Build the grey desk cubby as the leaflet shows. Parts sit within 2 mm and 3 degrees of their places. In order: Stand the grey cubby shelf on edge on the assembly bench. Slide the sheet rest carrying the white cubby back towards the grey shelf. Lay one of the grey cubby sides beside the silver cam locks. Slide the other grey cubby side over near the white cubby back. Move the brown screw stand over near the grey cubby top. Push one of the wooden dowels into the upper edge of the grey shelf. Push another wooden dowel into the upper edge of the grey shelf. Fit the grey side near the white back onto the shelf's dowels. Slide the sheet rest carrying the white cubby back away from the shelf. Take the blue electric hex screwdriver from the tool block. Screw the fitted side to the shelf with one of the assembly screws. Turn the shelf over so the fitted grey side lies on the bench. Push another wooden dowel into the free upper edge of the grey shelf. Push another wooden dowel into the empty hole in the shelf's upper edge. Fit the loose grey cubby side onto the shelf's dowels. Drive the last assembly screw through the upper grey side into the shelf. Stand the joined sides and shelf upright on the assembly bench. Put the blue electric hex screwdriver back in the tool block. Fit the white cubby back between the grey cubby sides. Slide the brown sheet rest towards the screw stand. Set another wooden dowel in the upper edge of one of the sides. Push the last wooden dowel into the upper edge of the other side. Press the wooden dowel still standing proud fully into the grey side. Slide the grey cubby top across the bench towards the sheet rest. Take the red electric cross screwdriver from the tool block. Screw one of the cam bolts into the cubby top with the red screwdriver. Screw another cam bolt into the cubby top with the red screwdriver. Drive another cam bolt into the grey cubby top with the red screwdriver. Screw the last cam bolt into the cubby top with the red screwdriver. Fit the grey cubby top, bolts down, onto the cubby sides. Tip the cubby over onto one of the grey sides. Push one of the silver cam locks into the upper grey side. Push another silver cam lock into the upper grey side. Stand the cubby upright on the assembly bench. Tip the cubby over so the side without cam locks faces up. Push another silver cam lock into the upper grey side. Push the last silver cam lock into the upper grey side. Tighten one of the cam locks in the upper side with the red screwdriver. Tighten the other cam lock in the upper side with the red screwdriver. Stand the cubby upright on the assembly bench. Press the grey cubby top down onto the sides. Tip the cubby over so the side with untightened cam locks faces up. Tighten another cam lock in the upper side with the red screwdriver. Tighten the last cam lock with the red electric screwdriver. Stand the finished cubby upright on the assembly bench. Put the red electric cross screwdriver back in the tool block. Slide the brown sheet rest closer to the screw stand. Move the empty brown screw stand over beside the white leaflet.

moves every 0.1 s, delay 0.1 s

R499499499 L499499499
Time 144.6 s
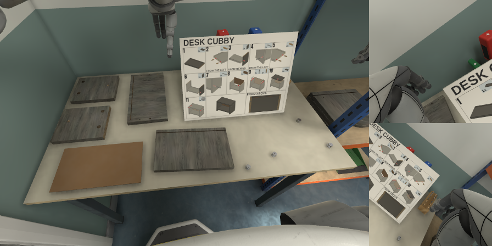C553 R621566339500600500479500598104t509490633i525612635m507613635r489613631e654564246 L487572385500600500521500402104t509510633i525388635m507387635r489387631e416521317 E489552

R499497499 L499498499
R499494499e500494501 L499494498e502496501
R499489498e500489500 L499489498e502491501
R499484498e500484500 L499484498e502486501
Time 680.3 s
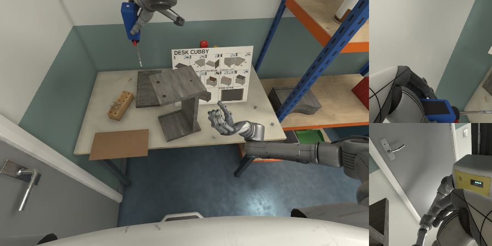C556 R528623345444435552449478417046t514519634i525581635m506582635r489582631e621607290 L459574398439578514503519402035t514478634i526427636m507426635r488426631e434493315 E495556

R486497494483500509500e494511493 L536474487501507502500t508440468
R485497498483499509500e492510496 L536474487501508502500t508440468
R485497500483499510500e490511497 L537475487501508501500t508440468
R485496501483499510500 L537477487500508501500t508440468
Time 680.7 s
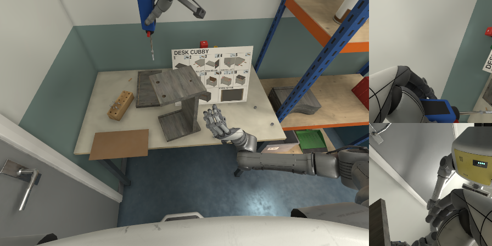C556 R524622343452444567454451426046t514519634i525581635m506582635r489582631e619612286 L475564394439577521491521403035t514478634i526427636m507426635r488426631e441487312 E495556

R484496501483499510500 L539481485499508501500t508440468
R484497502483499510500 L540487483497509500500t508440468
R485497502483499509500 L541494482494509499500t508440468
R485496502483499509500 L540501482492510499500t508440468
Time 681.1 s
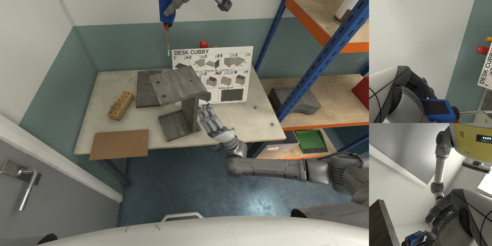C556 R518622345458455579464428440046t514519634i525581635m506582635r489582631e615617284 L492557389441576527480519404035t514478634i526427636m507426635r488426631e448483309 E495556

R485496502483499510500e491509497 L538506482491510498500t508440468
R484496502483499510500e491509498 L536510482491509498500t508440468
R484496502483499509500e491509497 L531510484491508498500t508440468
R485496502483499509500e491509495 L527508486492507498500t508440468
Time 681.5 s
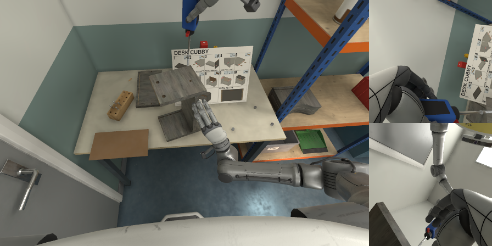C556 R512621347462470588476412460046t514519634i525581635m506582635r489582631e612621282 L508559382446581525467508406035t514478634i526427636m507426635r488426631e454486311 E495556

R486496502483499510500e490509496 L522505488494505498500t508440468
R486496502483499510500 L516505489495504499500t508440468
R487496502485499509500 L509502493497503499500t508440468
R488496502487499507500 L503500496t508440468r501509498
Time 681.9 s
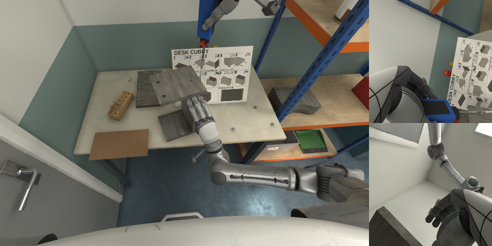C556 R506620349463487592490402483046t514519634i525581635m506582635r489582631e608625280 L518563377450584521460499408035t514478634i526427636m507426635r488426631e457489312 E495556

R490497501490499505500 Lt508440468
R493498500492500504500 Lt508440468
R496499500495500503500 Lt508440468
R497498499 Lt508440468m499519493
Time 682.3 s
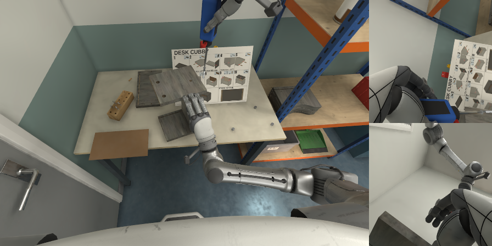C556 R503620350463499593498400498046t514519634i525581635m506582635r489582631e605627278 L520563377451584521459499409035t514478634i526427636m507426635r489426631e458489312 E495556

Lt508440468
Lt508440468
Lt508440467r500510497
Lt508440467
R500500499 Lt508440467
R500500500 L498498498t508440467
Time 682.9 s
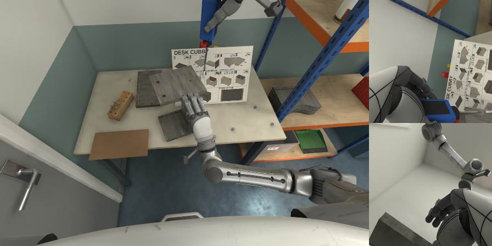C556 R502620350463500593500400500046t514519634i525581635m506582635r489582631e605628278 L520563377451584521459499409035t514478634i526427636m506426636r489426631e458489313 E495556

Lt508440467
Lt508440467
Lt508440467
Lt508440467
R497499502 Lt508440467
R492500511500499500500 Lt508440467
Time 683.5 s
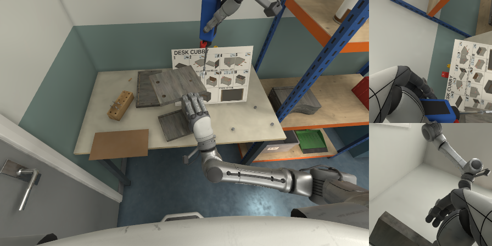C556 R502620351463500593500400500046t514519634i525581635m506582635r489582631e605628278 L519563377451584521459499409035t514478634i526427636m506426636r489426631e457489313 E495556

R488500521e488497519 Lt508440467
R487500527 L498498499t508440467
R488499527 Lt508440467
R490499521 Lt508440467
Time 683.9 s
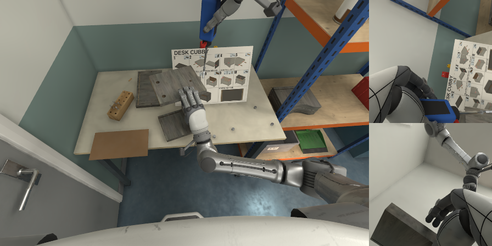C556 R498621360462500593500400500046t514519634i525581635m506582635r489582631e600627284 L519563377451584521459499409035t514478634i526427636m506426636r489426631e457489312 E495556

R492498516 Lt508440467
R493498511 Lt508440467
R495499508 Lt508440467
R497499504 Lt508440467
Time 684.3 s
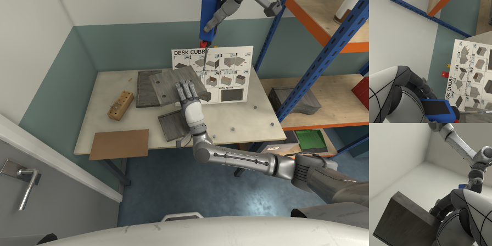C556 R495621367462500593500400500046t514519634i525581635m506582635r489582631e596627288 L519563377451584521459499409035t514478634i526427636m506426636r489426631e457489312 E495556

Lt508440467
Lt508440467
Lt508440467
Rt500502500i500498500m500498500r500497500 Lt508440467
Rt501504500i500495500m500496500r500495500 Lt508440467
Rr500495500 Lt508440467
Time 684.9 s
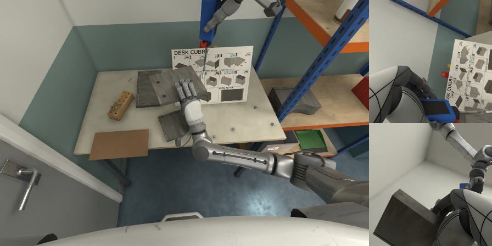C556 R495621368462500593500400500045t514520634i525581635m506582635r489582631e595627289 L519563377451584521459499409035t514478634i526427636m506426636r489426631e457489312 E495556

Rt501504500i500495500m500496500r500495500 Lt508440467
Rt500503500i500495500m500496500r500495500 Lt508440467
Rt500503500i500495500m500496500r500495500 Lt508440467i495537482
Rt500503500i500495500m500496500r500495500 Lt507440467
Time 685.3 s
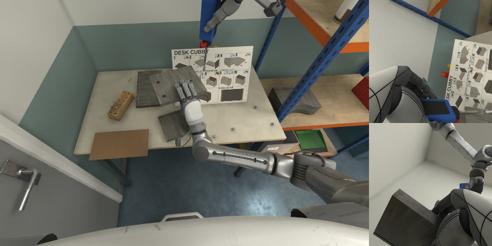C556 R495621368462500593500400500035t514524634i525575635m506576635r489575631e595627289 L519563377451584521459499409035t514478634i526427636m506426636r489426631e457489312 E495556

Rt500503500i500495500m500496500r500495500 Lt507440467
Rt500503500i500495500m500496500r500495500 Lt507440467
Rt500503500i500495500m500496500r500495500 Lt507440467
Rt501503500i500495500m500496500r500495500 Lt507440467
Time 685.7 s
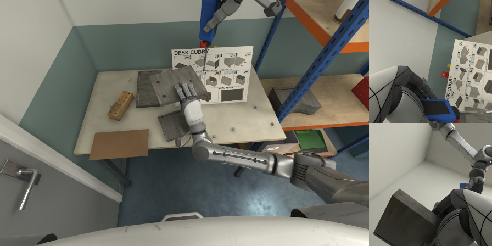C556 R495621368462500593500400500026t515528634i525568635m506571635r489569631e595627289 L519563377451584521459499409035t514478634i526427636m506426636r489426631e457489312 E495556

Rt501504500i500495500m500496500r500495500 Lt507440467
Ri500495500m500496500r500495500 Lt507440467r499510497
Rt501504501i500494500m500496501r500495500 Lt507440467
Rt500499500i500500499m500496500r500499500 Lt507440467
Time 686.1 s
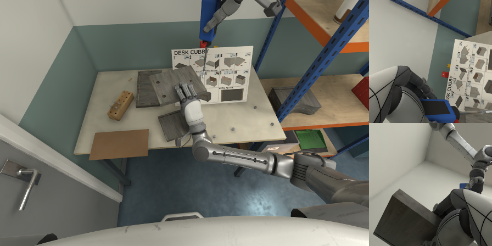C556 R495620368462500593500400500017t515531634i525563636m506566635r489563632e595627289 L519563377451584521459499409035t514478634i526427636m506426636r489426631e457489312 E495556

Rm500495500r500500499 Lt507440467m500519492
Rm500495499 Lt507440467
Rt501505499i500498499m500499499r500498499 Lt507440467
Rt503529490i498484494m500493496r500496499 Lt507440468
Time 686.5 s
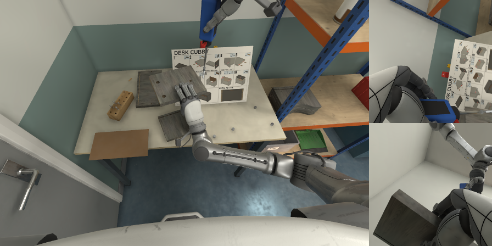C556 R495620368462500593500400500017t515530634i525563635m506562636r489563631e595627289 L519563377451584521459499409035t514478634i526427636m507426636r488426631e457489313 E495556

Rt507548476i496473488m500487493r500493497 Lt507440468
Rt509556465i494468482m499482490r500490496 Lt507440468
Rt509554466i494468482 Lt507440468
Rt509554465i495467481m499482490 Lt507440468
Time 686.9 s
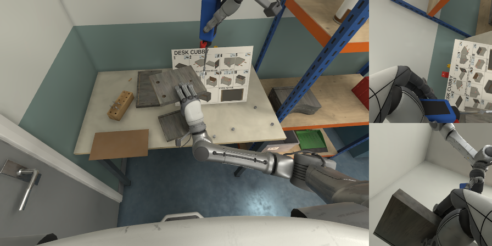C556 R495621368462500593500400500011t516534634i524561635m506562635r489562631e595627289 L519563377451584521459499409035t514478634i526427635m507426636r488426631e457489312 E495556

Rt509554465 Lt507440468
Rt508555465 Lt507440468
Rt508555465 L496499499t507440468
Rt508555465m504482491 L487500501t507440468
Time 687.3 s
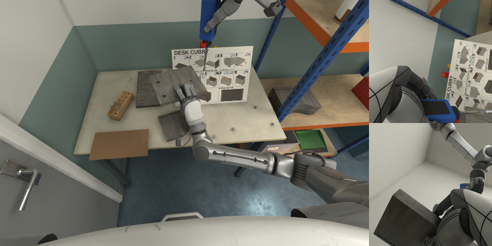C556 R495620368462500593499400500011t516534634i525561635m501561634r488561631e595627289 L519563377451584521459499409035t514478634i526427635m507426636r488426631e457489312 E495556

Rt508555464 L478501502t507440468
Rt508555464 L473501503501500501500t507440468
Rt508555464 L476503503t507440468
Rt507555465 L484506501t507440468i495537483
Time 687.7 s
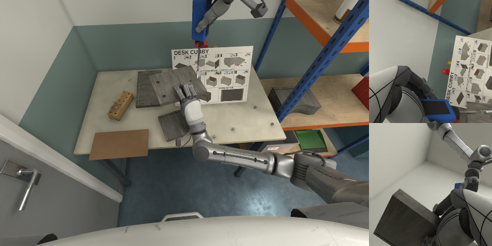C556 R495621368462500593499400500011t516534633i525561635m503561635r488561631e595627289 L512564378450584522459499409035t514478634i526427635m508426636r488426631e451489313 E495556

Rt507555465 L492507499t507440468r501510497
Rt507555465 L497504499t507440467
Rt507555465 Lt507440467
Rt507555465 L499499498t507440467
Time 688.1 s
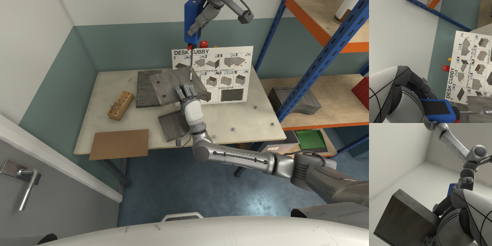C556 R495620368462500593499400500011t516534634i525561635m503561635r488561631e595627289 L508567379450584522459499409035t514478634i526427636m508426636r489426631e449489313 E495556

Rt507555465 L499500498t507440467
Rt507555465 L499501498t507440467
Rt507555465 L499501498t507440467
Rt506554465 L499501498t508440467
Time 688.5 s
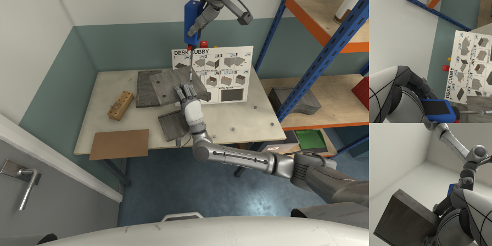C556 R495621368462500593499400500011t516534634i525561635m503561635r488561631e595627289 L508568379450584522459499409035t514478634i526427636m508426636r489426631e449490314 E495556

Rt506554465 L499502498t508440467
Rt506554465r501490496 L499502498t508440467
Rt506554465 L499502498t508440467
Rt506554465 L499502498t508440467
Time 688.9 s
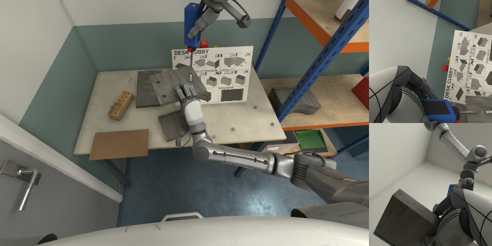C556 R495621368462500593499400500011t516534633i525561635m503561635r488561631e595627289 L508569379450584522459499409035t514478634i526427636m508426636r489426631e449490314 E495556

Rt506554465 L499502498t508440467
Rt506554465 L499503498t508440467
Rt506554465 L499502498t508440467
Rt505554465 Lt508440467
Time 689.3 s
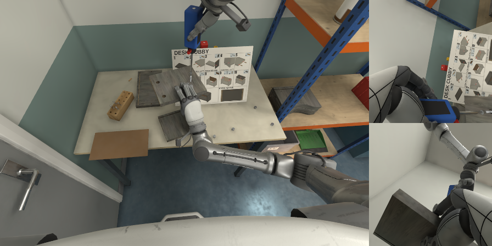C556 R495621368462500593499400500011t516534633i525561635m503561635r489562631e595627289 L508571379450584522459499409035t514478634i526427636m508426636r489426631e449491314 E495556

Rt505554465 Lt508440467
Rt505554465 Lt508440467
Rt505554465 Lt508440467
Rt505554465i494467480 L499499498t508440467
Rt505554465 L499502498t508440467
Rt505554465 L499505498t508440467
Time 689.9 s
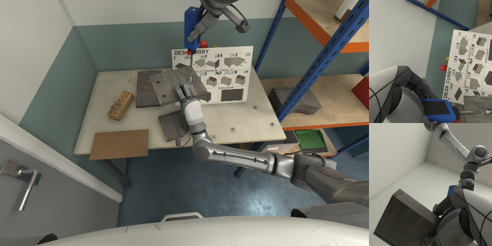C556 R495621368462500593499400500011t516534633i525561635m503561635r489562631e595627289 L508572379450584522459499409035t514478634i526427636m508426636r489426631e449491315 E495556

Rt505554465 L499506499t508440467
Rt504554465 L499505498t508440467
Rt504554465 L498505498t508440467
Rt504554465 L498506498t508440467
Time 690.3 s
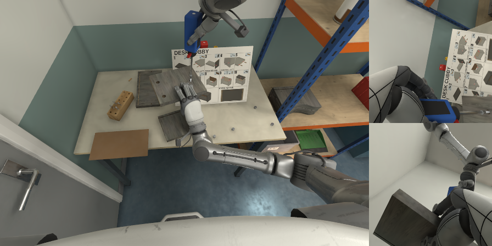C556 R495621368462500593500400500011t516534633i525561635m503561635r489561631e595627289 L508574379450584522459499409035t514478634i526427636m508427636r489426631e450492315 E495556

Rt504554465 L498508498t508440468
Rt504554465 Lt508440467i495536483r500509498
Rt504554465 L498508499499501500500t508440467
Rt504554465 L498509499t509440467i496535484m498520492
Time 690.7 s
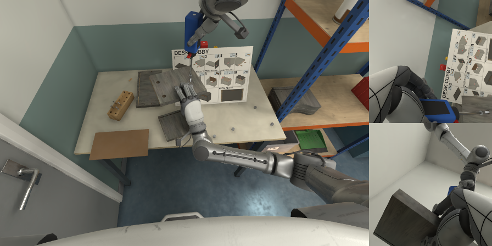C556 R495621368462500593499400500011t516534633i525561635m503561635r489561631e595627290 L508575379450584522459500409035t514478634i525427635m507427635r489427631e451493316 E495556

Rt504554465 Lt509440467
Rt504554465 Lt509440467
Rt504554465i494466480 Lt509440468
Rt503554466 L497507499t509440468r500509498
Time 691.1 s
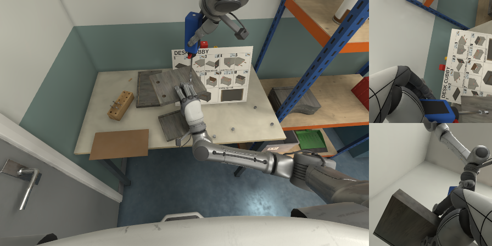C556 R495621368462500593500400500011t516534633i525561635m503561635r489561631e595627290 L508575379450584522459499409035t514478634i522427635m505427635r489427631e451493316 E495556

Rt503554466 L497507499t509440468
Rt503554466 L498507499t509440468
Rt503554465 L498507499t509440468r500509497
Rt503554465 L498507499t509440468
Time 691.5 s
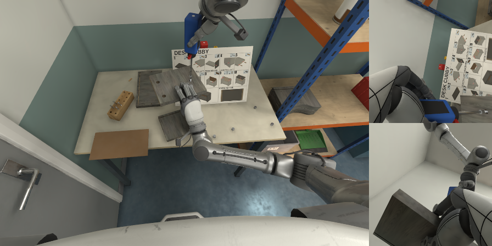C556 R495621368462500593499400500011t516534634i524561635m503561635r489561631e595627290 L508576379450584521459499409035t514478634i522427635m505427635r488428631e451493317 E495556

Rt503554466r500489495 L498507499t509440468
Rt503554466 L498507499t509440468
Rt503554466 Lt509440468
Rt503554466r500490495 L497507499t508440468
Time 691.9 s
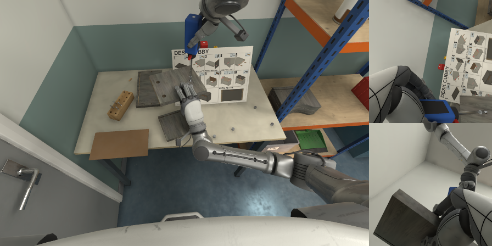C556 R495621368462500593499400500011t516534634i524561635m503561635r488561631e595627290 L508577379449584521459499409035t514478634i522427635m505427635r488428631e451494317 E495556

Rt502554466 L497507499t508440468i499537483
Rt502554465 L498507499t508440468
Rt502555465 L498507499t508440469
Rt502555465 L498507499t508440469
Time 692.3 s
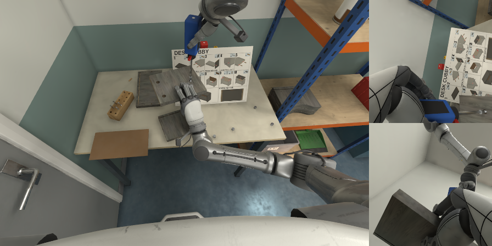C556 R495620368462500593499400500011t516534634i524561635m503561635r488561631e595627290 L508577380450584521460499408035t514478634i523427636m505427635r488428631e451494317 E495556

Rt502555465 L497507498t508440469m501519492
Rt502554465 L497507498t508440469
Rt502555465 L498507499t508440469
Rt502555465 L498508499t508440469
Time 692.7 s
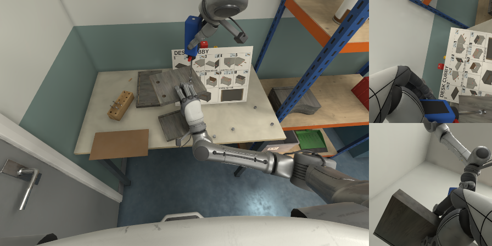C556 R495620368462500593499400500011t516534634i524561635m503561635r488561631e595627290 L508578379449584521460499408035t514478634i523427636m505427635r488428631e451494317 E495556

Rt502555465 Lt508440469
Rt502555465 Lt508440469
Rt501555465 L497507499t508440469
Rt501555465 L498508499t508440469
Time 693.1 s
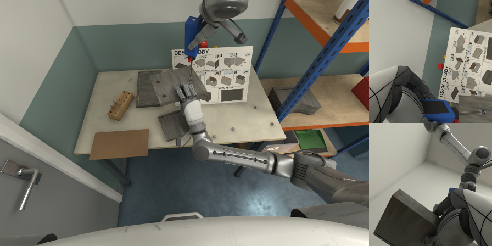C556 R495621368462500593499400500011t516534634i524561635m503561635r488561631e595627290 L508578379449584521460499408035t514478634i523427636m505427635r488428631e452495317 E495556

Rt501555466r501491496 Lt508440469
Rt501555465 Lt508440469
Rt501555465r501492497 L498507499t507440469
Rt501555465 L497508499t507440469
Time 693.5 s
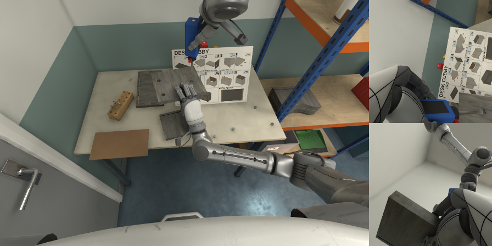C556 R495620368463500593499400500011t516533634i524561635m503561635r488561630e595627290 L509579379449584521460499408035t514478634i523427636m505427635r488428631e452495317 E495556

Rt501555465 Lt507440469
Rt501555465 Lt507440469
Rt502555465 L498507499t507440469
Rt502555465 Lt507440469
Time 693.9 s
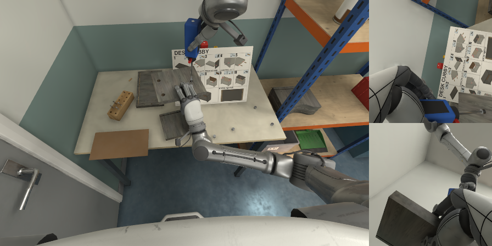C556 R495620368463500593499400500011t516534634i524561635m503561635r489561631e595627290 L508579379449584520461499408035t514478634i523426636m505427635r488428631e452495317 E495556

Rt502555465 Lt507440468
Rt502555465 Lt507440468
Rt502555465 Lt507440469r501509497
Rt502555465 L498507498t507441469m501520491
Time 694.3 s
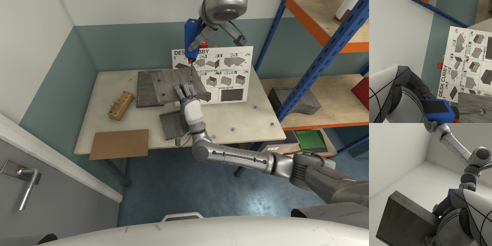C556 R495620368463500593499400500011t516534634i524561635m503561635r489561631e595627290 L508580379449584520461499408035t514478633i523426636m505427636r488428631e452495317 E495556

Rt502555465 L498507498t507441469
Rt502555465 L498507498t507441469
Rt502555465 L498507498t507441469
Rt502555465 L499508498t507441469
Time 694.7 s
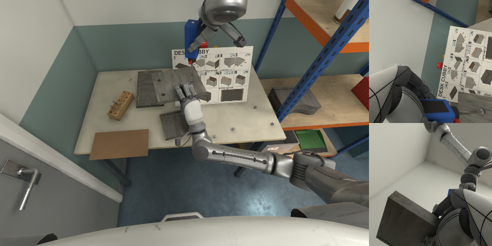C556 R495620368463500593499400500011t516533634i524561635m503561635r489561631e595627290 L508580379449584520461499408035t514477633i523426636m506427636r488428631e452496318 E495556

Rt502555465 Lt507441469
Rt502555465i495466479 L499508498t506441469
Rt502555465 L499508498t506441469
Rt502555465 L499508497t506441469
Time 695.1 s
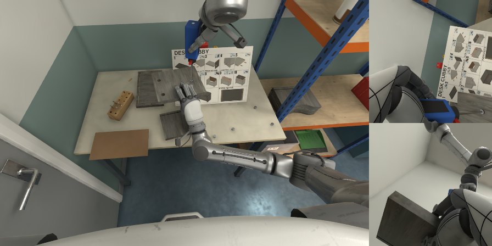C556 R495620368463500593499400500011t516534634i524561635m503561634r489561631e595627290 L508581379449584520461499408035t514477633i523426636m506427636r488428631e452496318 E495556

Rt502555465i495466479r500492497 Lt506441470
Rt502555465 L499508498t506441470
Rt502555465 Lt506441470
Rt502555465 Lt506441470
